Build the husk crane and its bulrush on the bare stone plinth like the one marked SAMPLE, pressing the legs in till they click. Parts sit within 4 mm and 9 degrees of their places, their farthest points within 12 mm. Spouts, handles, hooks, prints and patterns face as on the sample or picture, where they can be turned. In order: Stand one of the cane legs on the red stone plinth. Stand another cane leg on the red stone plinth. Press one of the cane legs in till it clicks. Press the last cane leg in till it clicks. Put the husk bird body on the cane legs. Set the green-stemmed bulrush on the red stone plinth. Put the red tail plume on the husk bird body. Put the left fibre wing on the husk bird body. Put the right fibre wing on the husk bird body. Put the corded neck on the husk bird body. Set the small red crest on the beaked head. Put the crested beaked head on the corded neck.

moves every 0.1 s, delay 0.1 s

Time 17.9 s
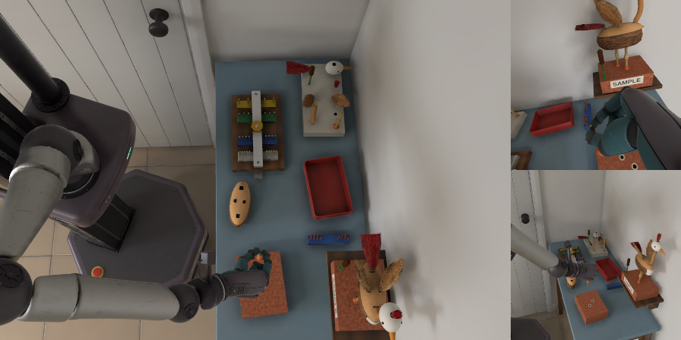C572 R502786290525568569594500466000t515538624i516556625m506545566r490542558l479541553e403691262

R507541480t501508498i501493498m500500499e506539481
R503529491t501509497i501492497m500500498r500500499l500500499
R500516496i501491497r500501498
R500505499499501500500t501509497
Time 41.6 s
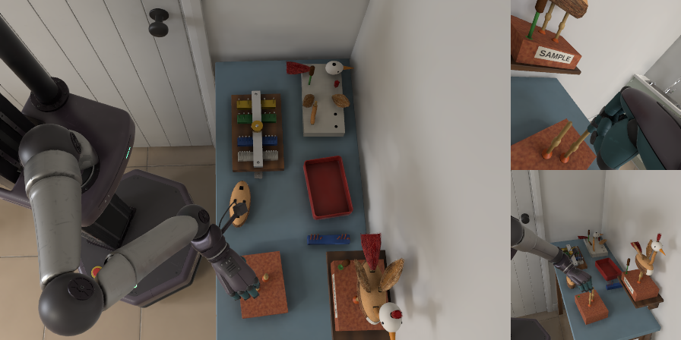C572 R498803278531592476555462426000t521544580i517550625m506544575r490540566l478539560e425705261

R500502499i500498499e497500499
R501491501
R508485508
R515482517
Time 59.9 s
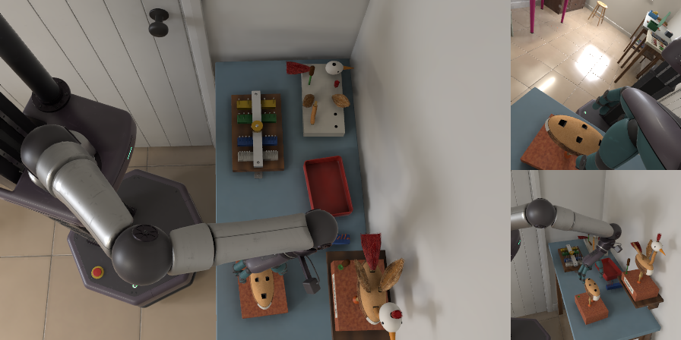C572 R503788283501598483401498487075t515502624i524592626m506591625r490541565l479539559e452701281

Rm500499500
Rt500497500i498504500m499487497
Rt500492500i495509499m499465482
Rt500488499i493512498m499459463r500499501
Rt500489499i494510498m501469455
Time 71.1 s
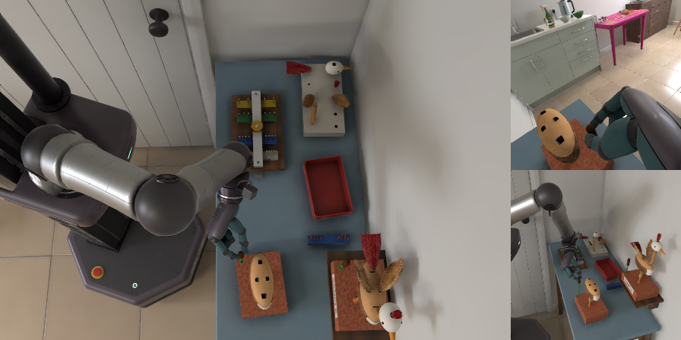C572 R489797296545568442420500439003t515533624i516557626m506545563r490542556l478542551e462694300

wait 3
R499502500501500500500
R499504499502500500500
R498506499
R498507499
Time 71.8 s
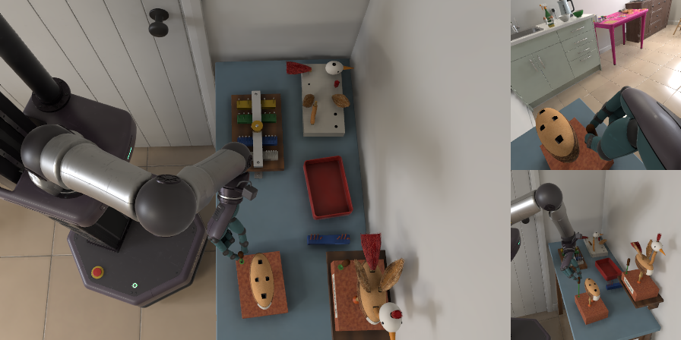C572 R489798297545569443421501439003t515533624i516557626m506545563r490542556l478542551e462695300

R498507499
R499507500
R499505500
hold
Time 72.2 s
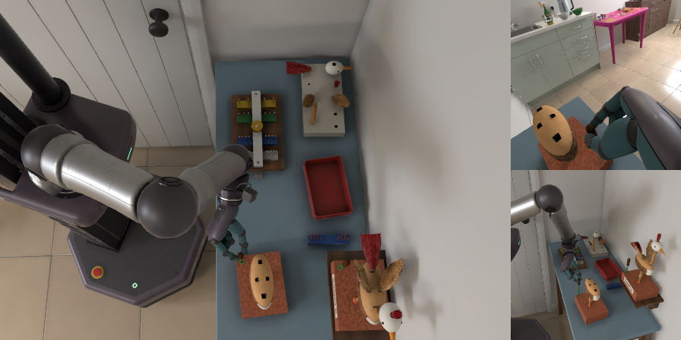C572 R489800296545569443420501439003t516533624i516557626m506545563r490542556l478542551e463696300

hold
hold
R499497500
R499492500
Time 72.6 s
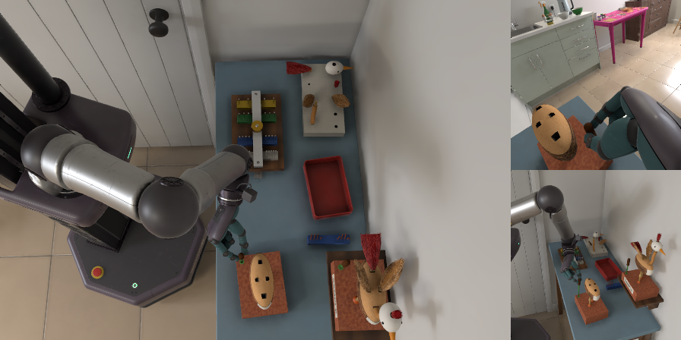C572 R489801296545569443420501439003t516533624i516557626m506545563r490542556l478542551e463696300

hold
Rt500507498i501492497r500501500
R499497500t500504499i501495498m500500501r500501501
Rm500499502r500500502l501499502
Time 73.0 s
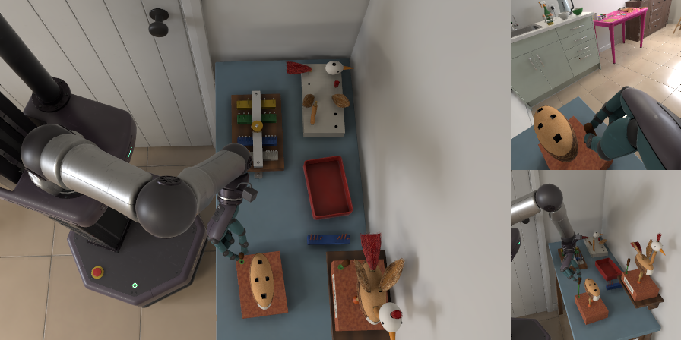C572 R489799296545569443421501439003t516533624i516557626m506545563r490542556l478542551e462695300

Rm500499503
Rr500499502
R498501500500500498500
R497504500498500496500
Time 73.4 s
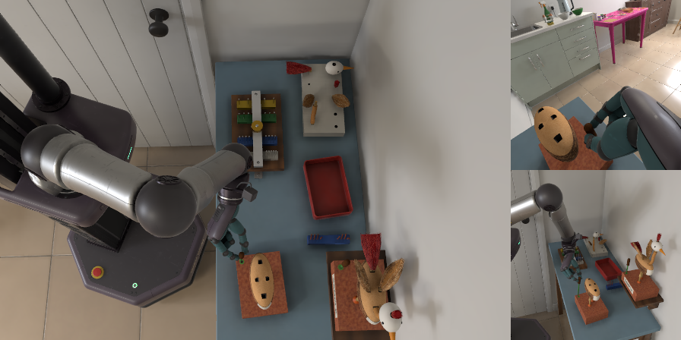C572 R489799297545569443421502439003t515533624i516557625m506544566r490542559l478541553e462695300

R496508501497500495500
R497510501
R498509500
hold
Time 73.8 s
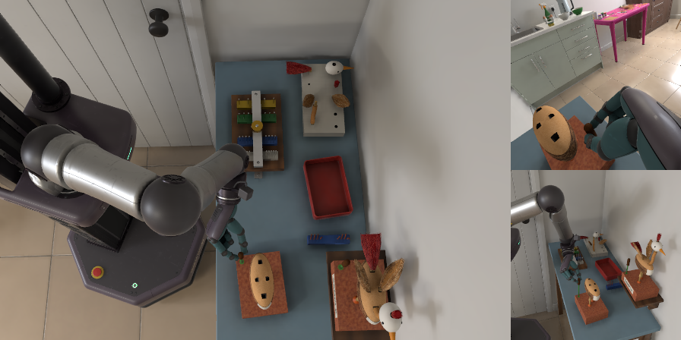C572 R488801297548566441421503439003t515533624i516557625m506544566r490542559l478541553e464697301

hold
hold
Rt500503500i500498500m500500501l500500501
Rt499501501i499501502m500499509r500499507l500498507
Rt499501501
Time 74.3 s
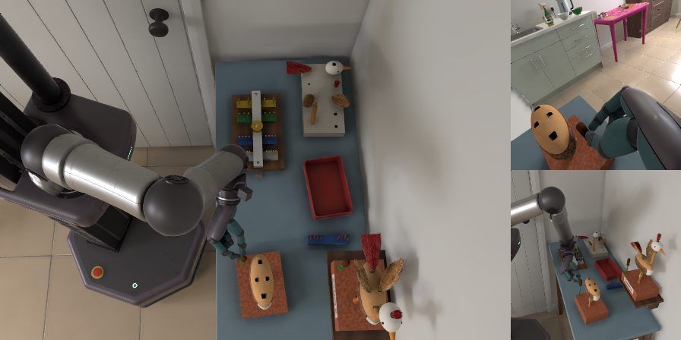C572 R488802297548566441421503439000t516538623i517552624m507544567r490542559l478541554e464698301

Rt499502501i500498501
R499495500t500504501
R499490500t500505500e495494496
R499490500t501504499i501495499m500501499l501500499
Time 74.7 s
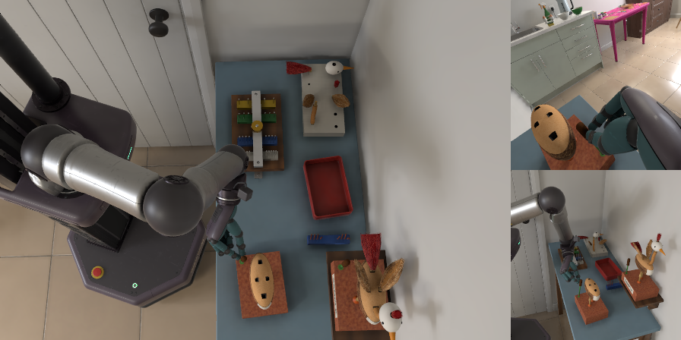C572 R488802297548566441421503439000t515539625i516552626m506543575r490541566l478539560e464697301

Rt501505498i501494498m500500498r500500498l501500498
Rm500500497r500500497l501500497
Ri500497499m500500497r500500497
Rt500504499i500501500m500500499r500500499l500500499
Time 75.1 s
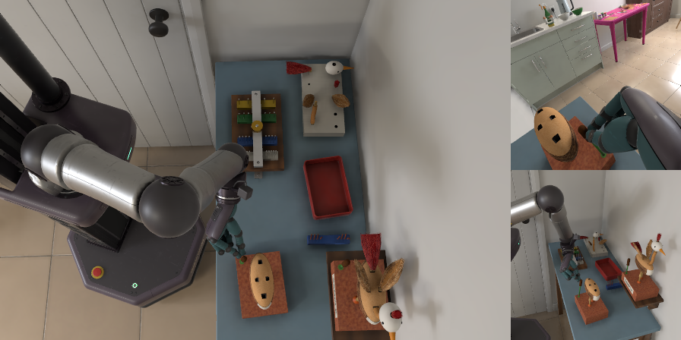C572 R488800297548566441421503439000t515539625i517549625m506543572r490541563l479539558e463696300

Rm500500501r500500502l500500501
Rm500500502l500500502
Rt500503499i500501500
Rm500500501r500500501
Rm500500501
Rt500504499
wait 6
Rt500503499
hold
hold
Rt500504499
hold
hold
hold
hold
hold
Rt500503499i500502500
hold
hold
Rt500504499i500501500
hold
hold
hold
Rt500503499i500502500
hold
hold
hold
Ri500501500
Rt501504499
hold
hold
Rt500504499
hold
hold
Ri500502500
Rt500503499
hold
hold
Rt500504499
hold
Rt500500499i499506501
R498500501t500491500i498514502
Rt500485500i497523502r500500501l500500501
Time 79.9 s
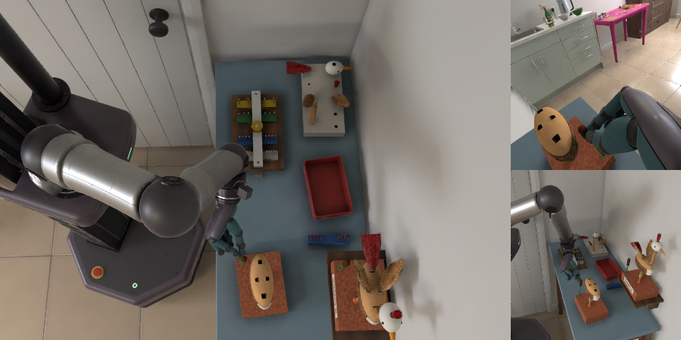C572 R488800297548566441421503439000t514538624i517551625m506543574r490540565l479539559e463696300

R499501501500499501500t500486500i498519500
R500501501499499502500i499510498
R500502500499498502500
R500502500499498502500t501500500
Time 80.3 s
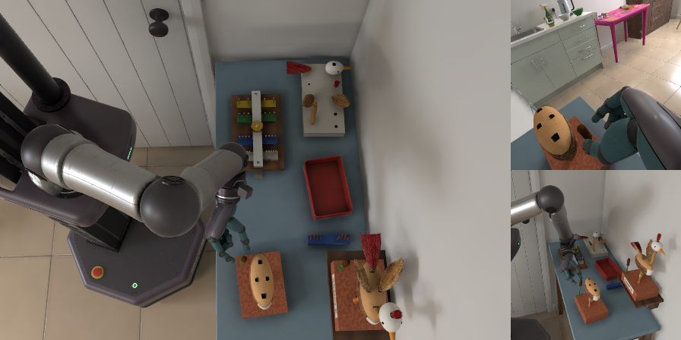C572 R488800297547566441421502439019t514523624i515570626m507543574r490540566l478539560e464697301

R501503499499498502500
R502502498499499502500t500501500
R503502497499499502500
R504501496
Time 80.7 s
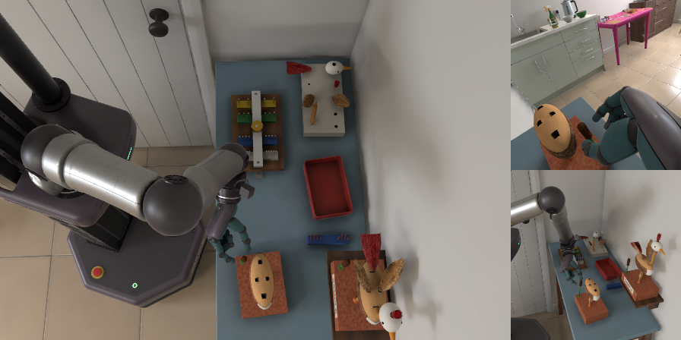C572 R489801297547566441422499437018t515524624i515570626m507543574r490541566l478539560e464698301

R504501495
R504500494
R503500494
hold
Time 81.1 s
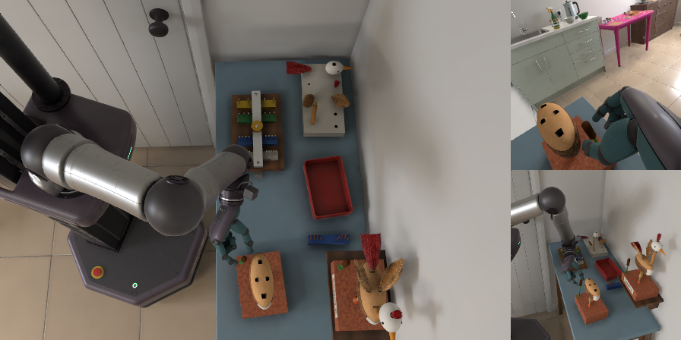C572 R491801295546567441423498437018t515524624i515570626m507543574r490541566l478539560e464698301

hold
R499499499
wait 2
R499499499t500505500i500495500
hold
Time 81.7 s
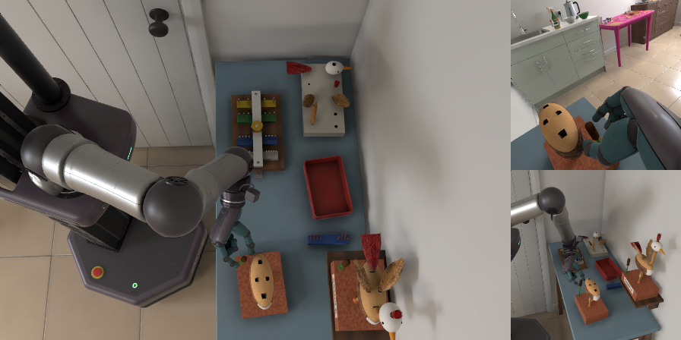C572 R491801295546567441422498437018t515524624i515570626m507543574r490541566l478539560e464698300

Rt500505500i500495500
Rt500504500i500495500
Rt500504500i500495500
Rt500504500i500495500
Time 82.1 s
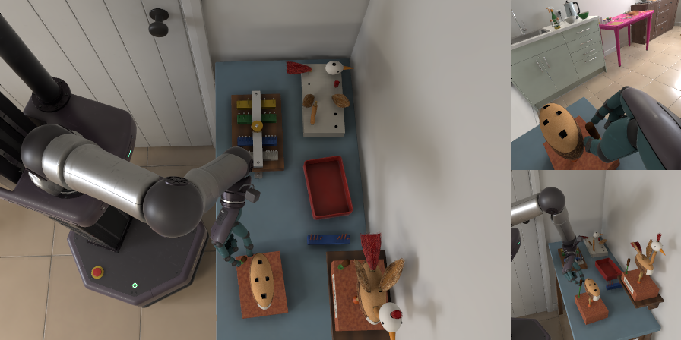C572 R491801295546567441422498437009t515530624i515564626m507543574r490541566l478539560e464698300

Rt500504500i501495500
Rt500504500i501495500
R498500501499500499500t500501500i500497500
R497500502498500497500t500504499i500495498r500500499l501500499
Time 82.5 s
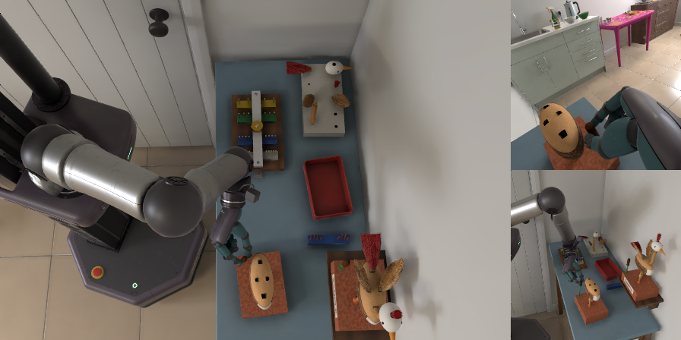C572 R491801295546566441422498437003t515533625i516559626m507543574r490541566l478539560e464698300

R495501503497500496500t501509497i502491496m500500497r500500497l501500497
R494501504496500495500t501512496i502488496
R493501504496500495500m500500497r500500497l501500497
R494501504496500496500t501511496i502488496m500500497r500500497l501500497
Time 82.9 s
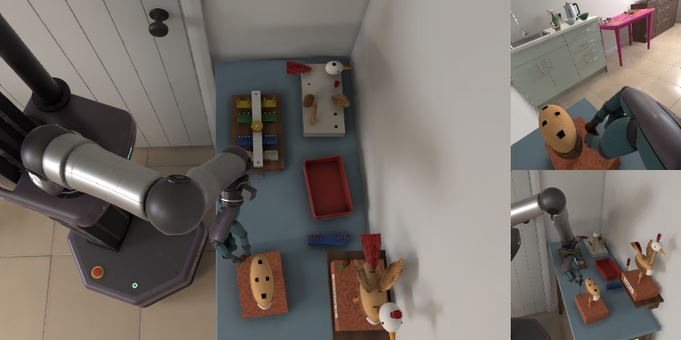C572 R490801295549562439422500437002t515534624i516558626m507544571r490540563l479539557e466699302

R495500503497500497500m500500497
Rm500500497r500500497l500500498
Ri501489496m500500497r500500497l500500498
hold
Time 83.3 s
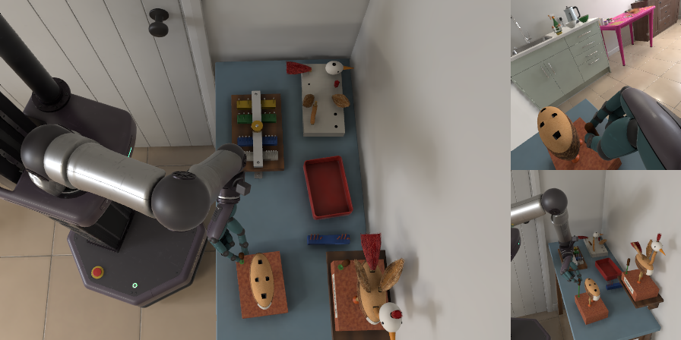C572 R489802296551559437422500437002t515534624i517558626m507544568r490540560l479539554e467700304

Rm500500497r500501497l500501498
hold
Rt503522492i504479491m500501498r500502499
Rt505536483i507466481l500501500
R499500499t506542476i509460474
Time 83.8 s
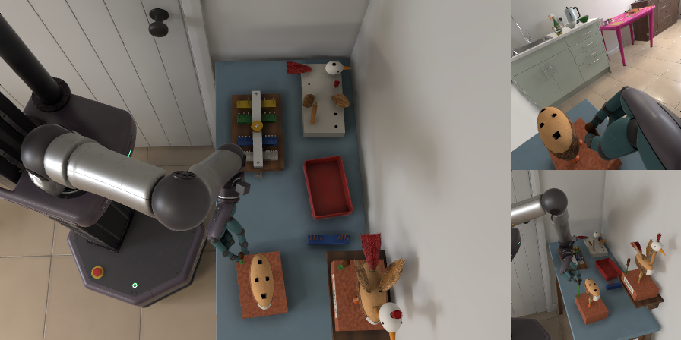C572 R489801296551559437422500437002t515534624i516557625m507544564r490542557l479540552e467700304

Rm500500499r499501499l500501499
R499502499i509459473l500501499
R498505500
R498509500
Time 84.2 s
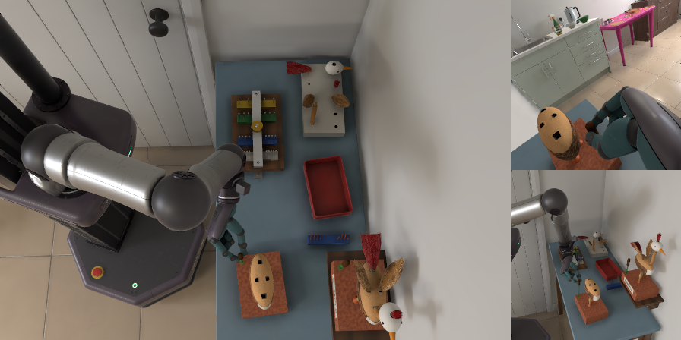C572 R489802296551559437422500437000t515537623i516558626m507545563r490543556l478541551e467701304

R498512500
R499514500t506538478i509457472
R499515500
R499515500
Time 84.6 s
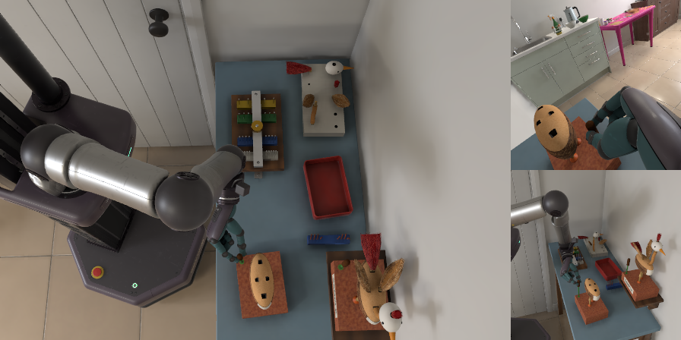C572 R489805296551558437422500437000t515538623i516559626m507545563r490543556l478542551e469704304

R499516500
R499516500
R499516500
R499513500
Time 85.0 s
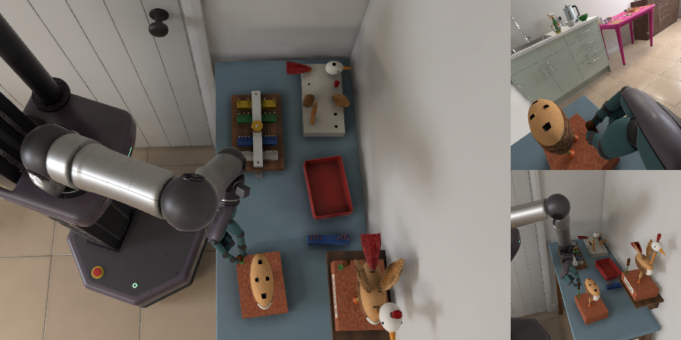C572 R489809296551558437422500437000t515538623i516559626m507545563r490543556l478542551e470708305

hold
hold
Rt503537479i509456471
R499506499
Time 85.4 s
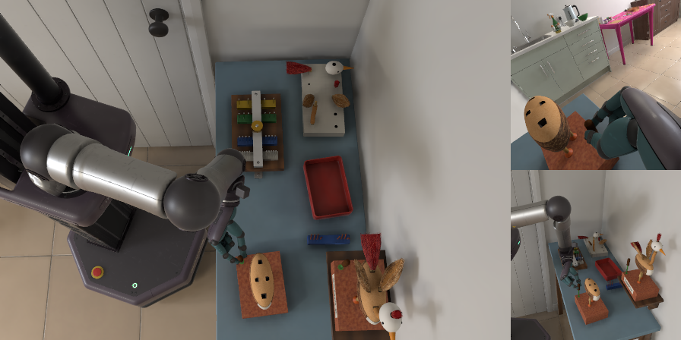C572 R489811296551558437422500437000t518538623i516559626m507545563r490543556l478542551e471709305

hold
R499505499t501529486i506464481
R499502499t500511497i502487496
R499499500t500499500i500501500
Rt499498500i499504500
R498496501t500496499i499505499
R494487505t498489500i499510499m500500502r500499502l500499501
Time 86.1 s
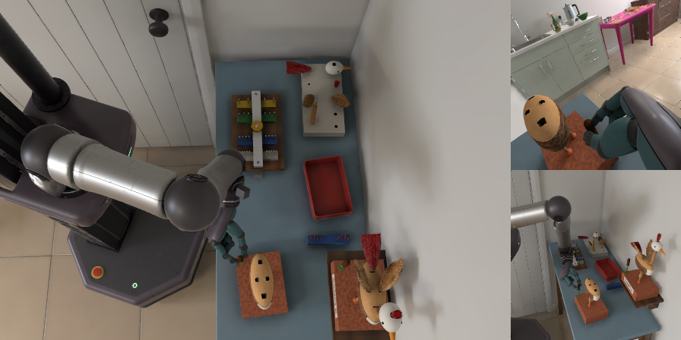C572 R489811296551559437422500437004t518535623i516562626m507545563r490543556l478542551e471708305

R490476511t497489501i499508500m500499507r500498506l501498505e494483500
R488469520t497493501i499504500m500499509r500498506l500499504
R489468525500499500500r500499503l500499503
R495477527502493503500m500500502r500500502l500500502
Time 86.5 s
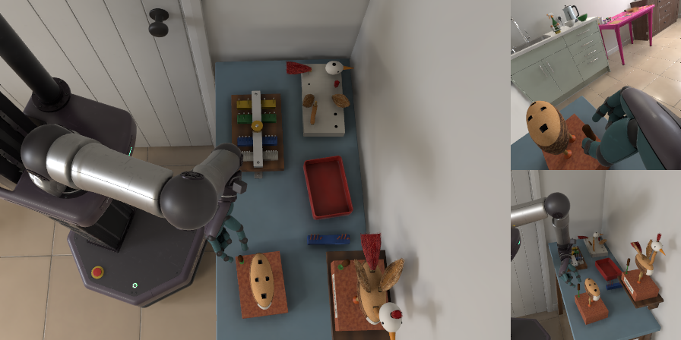C572 R486804300551559437422500437017t516524624i515570626m507543571r490541562l478540555e469702306

R500487525504486506500m499500502r500500502
R504496522505480508500l501500502
R506500521505478508500m500500502r500500502
R507502522505477509500r500500502l500500502
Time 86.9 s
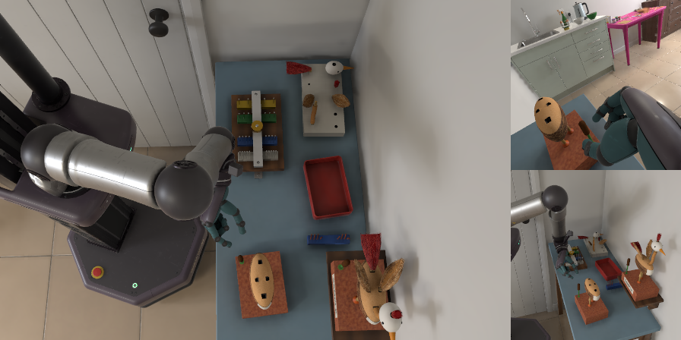C572 R486800309556564448433498426017t515524624i515570625m506543573r490541564l478540557e468698309

R508502523505477509500l500500502
R508502524505477510500
R508503525505476509500e496493501
R509503526505476509500
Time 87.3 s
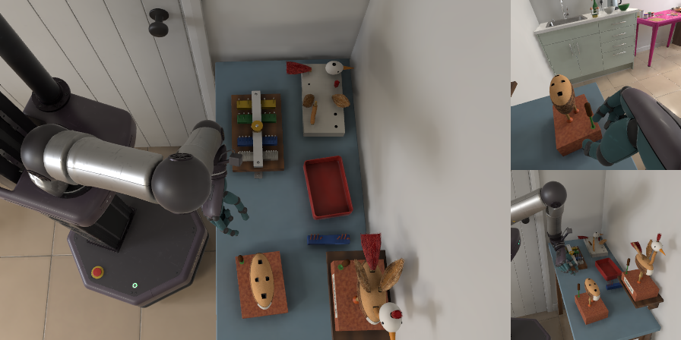C572 R489801317560573466454497411017t515524624i515570625m507543574r490541566l478539559e467695310

R510503526504476509500
R510502526503476509500
R510503527502476509500
R510503528502476508500
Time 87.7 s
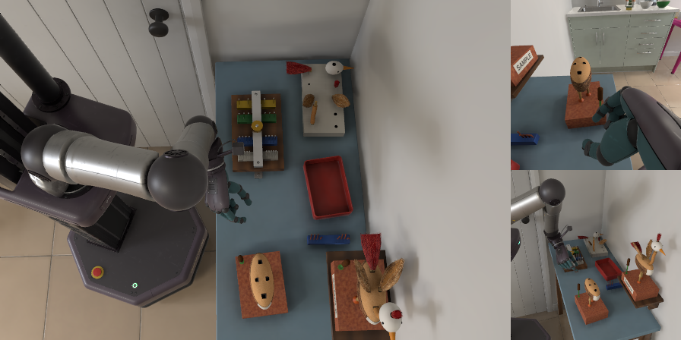C572 R493802326558580485479497402017t515524624i515570625m507543574r490541566l478539559e466693311

R510503526502477507500
R507502519501483505500
hold
hold
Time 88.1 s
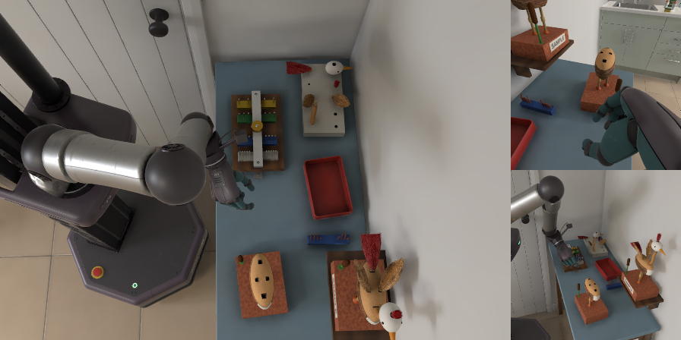C572 R496803335554584499502498400017t515524624i515570625m507543574r490541566l478539559e465691313

hold
hold
R503500508500493502500
R506502517500485504500
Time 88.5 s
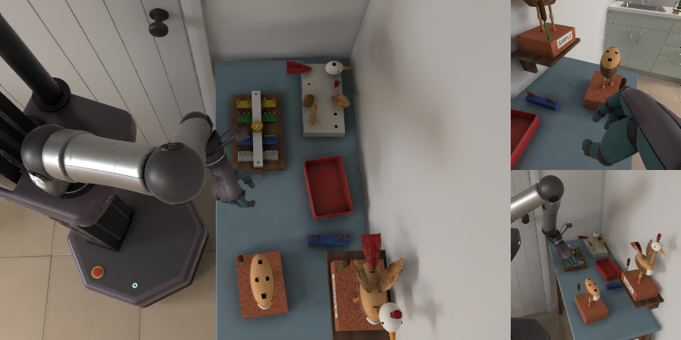C572 R496804336553585501505498400017t515524624i515570625m507543574r490541566l478539559e465691313

R510503525499478506500
R511503528499476506500e500498503
R511503529498475506500
R511503530498475505500
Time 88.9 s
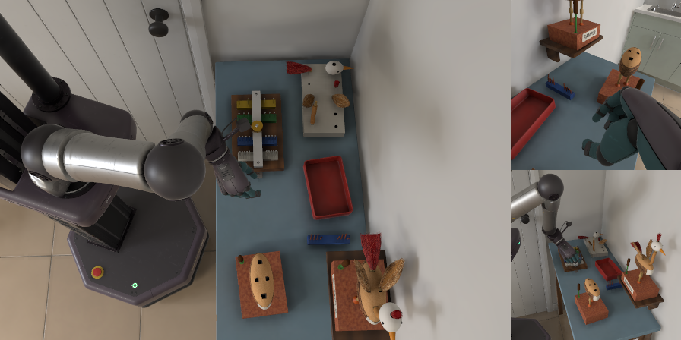C572 R499805345545588512530498405017t515524624i515570625m507543574r490541566l478539559e465690314

R511503530497475505500
R511503530497475504500
R511503529496475504500
R511503529496475503500
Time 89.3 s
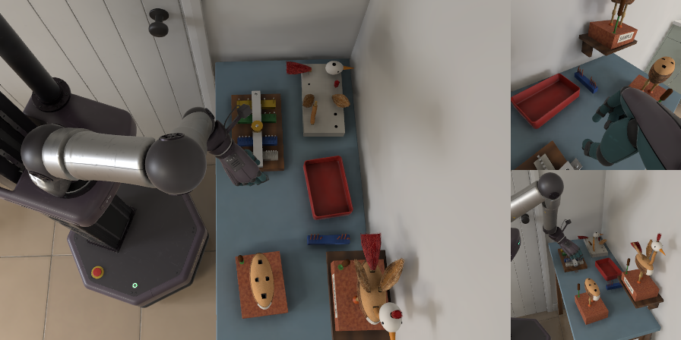C572 R503806355536591520555497416017t515524624i515570625m507543574r490541566l478539559e466689317

R511503529495475503500
R511503529495475502500
R511503530494475502500
R511503529494476501500e504503509
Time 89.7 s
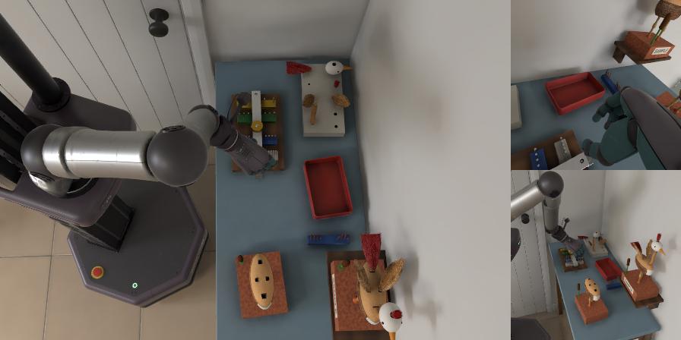C572 R506808365527593524576494435017t515524624i515570625m507543574r490541566l478539559e467689320

R511503529493476500500
R511503529493476500500
R510503530493475499500
R510503530493476499500
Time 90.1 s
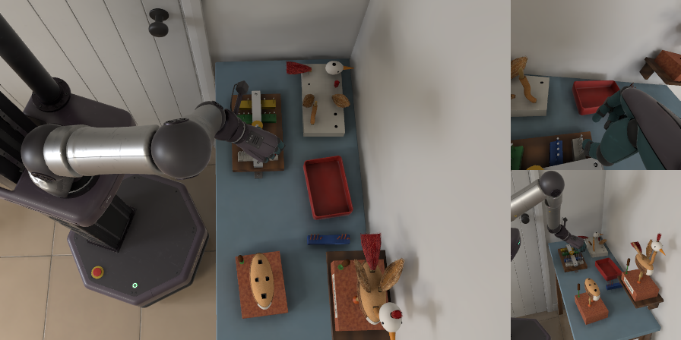C572 R510809374520595522590490458017t515524624i515570625m507543574r490541566l478539559e468690324

R509503529492476498500
R510503529492476498500
R509503529491476497500
R509503528491476496500
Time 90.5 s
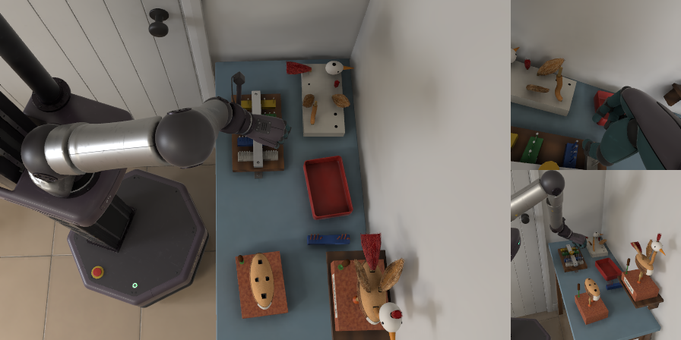C572 R513811384517597519598486485017t515524624i515570625m507543574r490541566l478539559e469690329

R509503528491477496500
R509503528491477496500
R509503528491477495500e505507514
R508503528491477495500
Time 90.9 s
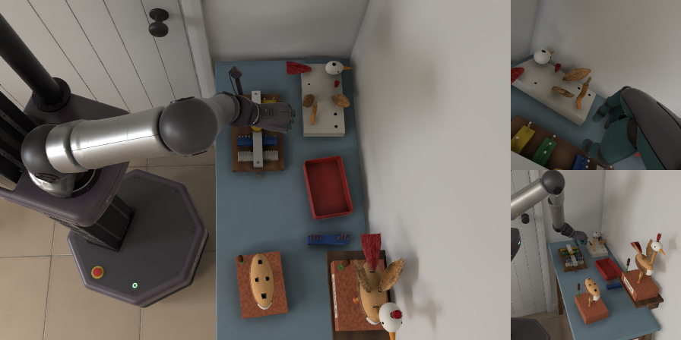C572 R516812393517598513597481512017t515524624i515570625m507543574r490541566l478539559e470692335

R508503528490477494500
R508503527490477494500
R508503528490477493500
R507503527490478493500
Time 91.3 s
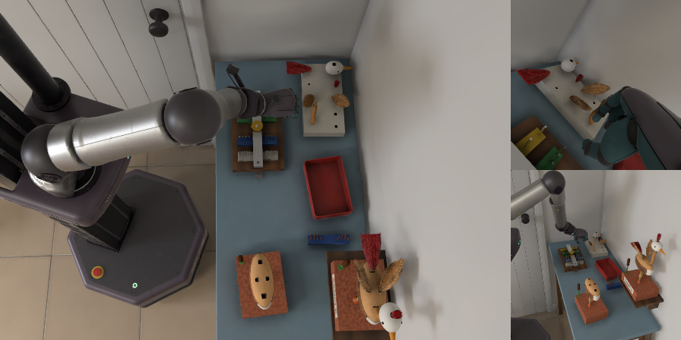C572 R519813402521598507590478539017t515524624i515570625m507543574r490541566l478539559e471694340

R507503527490478493500
R507503527490478492500
R507503527490478492500
R507503526490479491500
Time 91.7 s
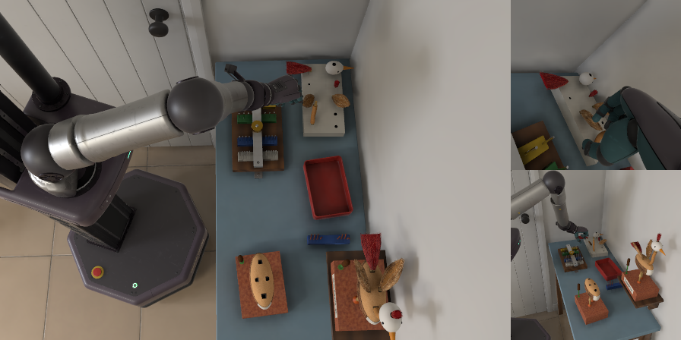C572 R522814411528596501575477562017t515524624i515570625m507543574r490541566l478539559e472696347

R507503526489479491500
R507503526489479491500
R507503526489479491500
R507503526489479490500
